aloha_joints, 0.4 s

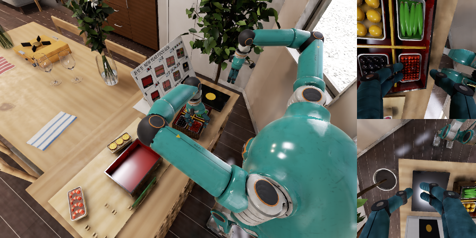R joints 116 101 -77 119 107 -90 -59, 429 -339 143, -1 0 -100, -24 97 0, 13, tips 0 -16 145, 12 15 147, -12 15 147. L joints 125 41 -89 98 -66 77 -87, 421 -21 61, -23 -6 -97, -94 -24 24, 54, tips 0 36 146, 12 -35 147, -12 -35 147. Torso joints 366. Base. Camera 184 463 777, 36 -49 -79, -77 -64 4
[2.185, 0.710, -1.558, 1.705, -1.150, 1.337, -1.514, 0.43, 0.000, 0.036, 0.146, 0.012, -0.035, 0.147, -0.012, -0.035, 0.147, 2.025, 1.762, -1.351, 2.074, 1.866, -1.567, -1.031, 0.11, 0.000, -0.016, 0.145, 0.012, 0.015, 0.147, -0.012, 0.015, 0.147, 0.366, 0.000, 0.000, 0.000]

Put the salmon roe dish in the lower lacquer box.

[2.207, 0.730, -1.535, 1.702, -1.122, 1.378, -1.527, 0.45, 0.000, 0.039, 0.146, 0.012, -0.037, 0.147, -0.012, -0.037, 0.147, 2.026, 1.762, -1.351, 2.074, 1.866, -1.568, -1.031, 0.10, 0.000, -0.016, 0.145, 0.012, 0.015, 0.147, -0.012, 0.015, 0.147, 0.365, 0.000, 0.000, 0.000]
